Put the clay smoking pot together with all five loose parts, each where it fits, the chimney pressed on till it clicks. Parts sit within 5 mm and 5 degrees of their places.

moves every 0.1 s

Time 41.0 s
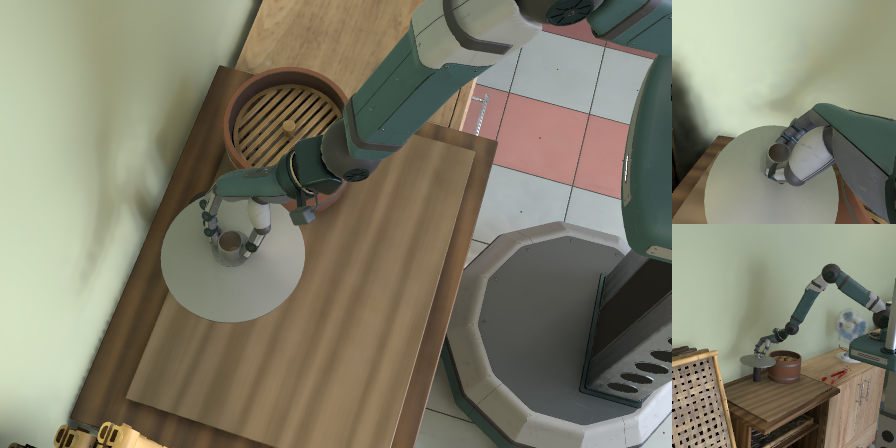C568 R463780360470582451414500552032t515521624i520564625m503571626e548663377

R517491549500509499500
R517495550500509499500
R517497550500509500500
R517499549500509500500
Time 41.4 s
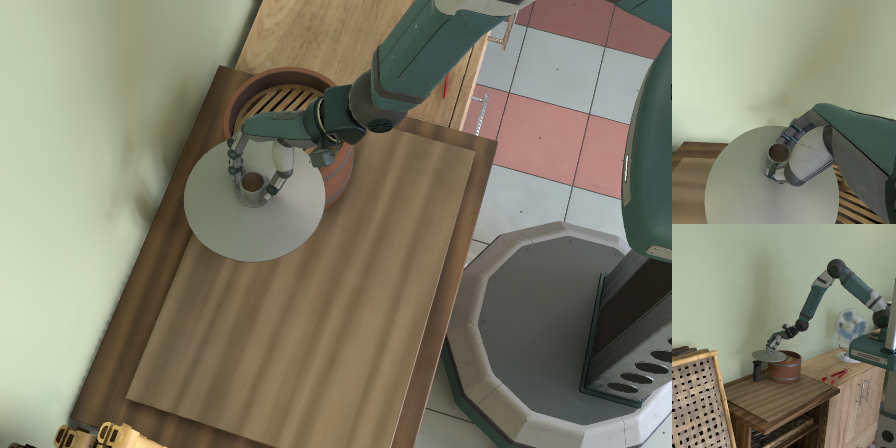C568 R469778379465582455421500561032t515521624i520564625m503571626e552658387

R518499550500510500500
R518499550500510500500
R517501549500510500500
R516502546500509500500
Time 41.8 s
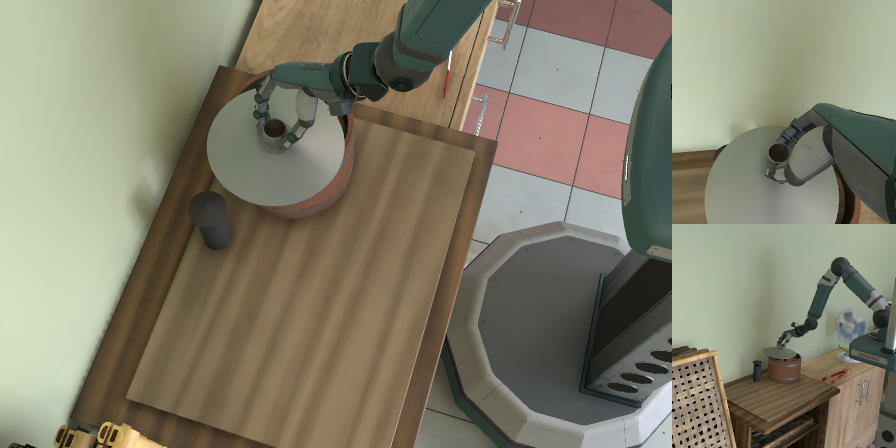C568 R478778402458582461432500574032t515521624i520564625m503571626e554656396

R513502538500508500500
R510502529500506500500
R506503518
R503503509500502500500
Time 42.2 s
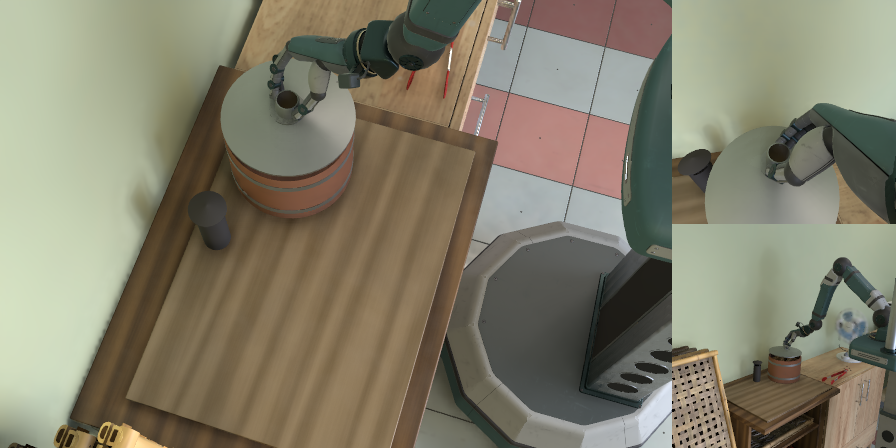C568 R481780412455582464438500578032t514521624i520564625m503571626e555656402

R501502504500501500500
hold
hold
hold
R499502500502498498500
